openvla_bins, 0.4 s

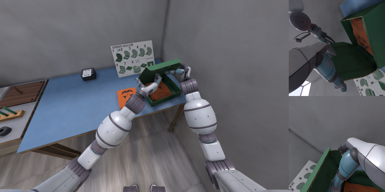R 236 -216 744, -54 -47 70, 84 -39 38, 119, tips 16 -32 144, 30 132 153, 6 126 155. L 20 -125 680, -20 -75 63, -98 15 -13, 119, tips 22 14 152, 30 -129 154, 6 -130 154. Base. Head 0 50. Camera 1457, 0 -64 -77

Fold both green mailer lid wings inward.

132 127 125 111 118 105 254 128 128 128 128 128 128 128 128 128 128 121 127 128 127 126 255 128 128 128 128 128 128 128 128 128 128 128 128 128 128
